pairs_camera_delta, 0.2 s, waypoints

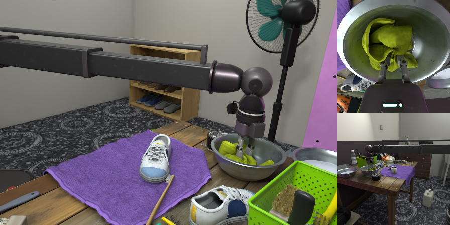R 195 113 699, -5 94 33, 94 -6 32, 14. Camera 368, 6 -94 -33

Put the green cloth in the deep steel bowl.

position x=+0 y=+0 z=+0 grip=+30
